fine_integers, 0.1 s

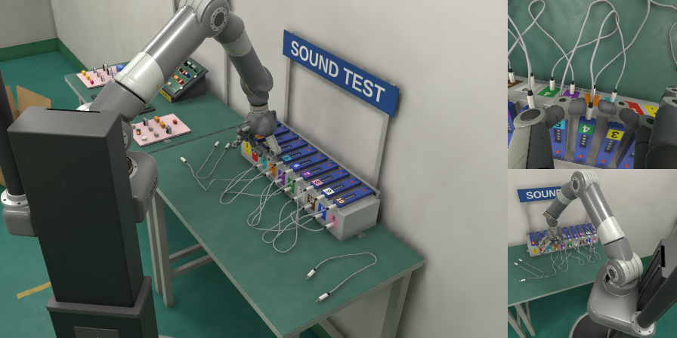R 547 -352 918, -2 -10 -99, 70 70 -9, 17, tips 0 -21 158, 30 122 159, 0 19 160, -30 123 158. Base. Camera -973 -443 1912, 82 7 -57, 9 -100 1
54679,-35172,91826,11881,28776,-1594,1653,0,-2125,15805,3034,12207,15939,0,1857,16010,-3034,12348,15789,0,0,0

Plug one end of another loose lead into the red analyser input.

54598,-35050,92161,11882,28775,-1594,1629,0,-2160,15811,3034,12469,15677,0,1872,16002,-3034,12438,15695,27,0,-5
